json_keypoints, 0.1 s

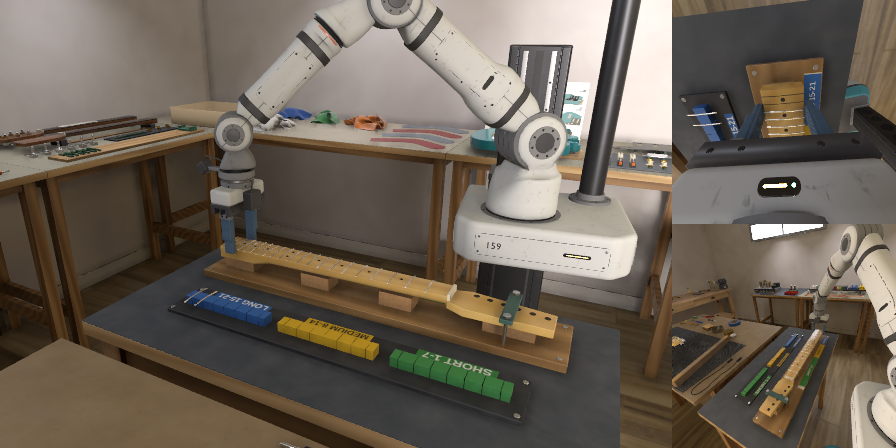R 353 -525 66, 0 0 -100, -99 14 0, 57. Base. Camera 1168 -18 456, -88 -32 -35, -35 94 0
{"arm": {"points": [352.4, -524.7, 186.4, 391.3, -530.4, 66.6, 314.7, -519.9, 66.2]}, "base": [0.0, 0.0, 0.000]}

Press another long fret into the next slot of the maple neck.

{"arm": {"points": [352.5, -524.7, 189.2, 397.3, -531.3, 69.4, 308.8, -519.1, 69.0]}, "base": [-0.1, 0.0, 0.000]}
